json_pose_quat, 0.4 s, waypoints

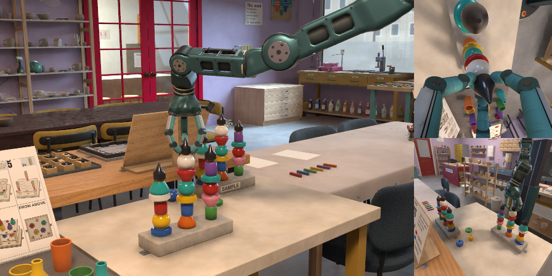R 501 395 267, -25 10 -96, -90 34 26, 27, tips 0 -21 151, 19 11 152, -20 11 152. Base. Camera -711 928 549, 88 -44 -19, -45 -90 -1
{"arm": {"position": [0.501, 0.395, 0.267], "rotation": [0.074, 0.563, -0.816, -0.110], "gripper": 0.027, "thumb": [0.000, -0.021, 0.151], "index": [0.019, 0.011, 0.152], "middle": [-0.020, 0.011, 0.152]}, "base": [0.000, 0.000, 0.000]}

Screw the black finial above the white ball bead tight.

{"arm": {"position": [0.498, 0.395, 0.269], "rotation": [0.024, 0.160, -0.978, -0.130], "gripper": 0.011, "thumb": [0.000, 0.008, 0.134], "index": [-0.018, -0.010, 0.122], "middle": [0.018, -0.010, 0.122]}}
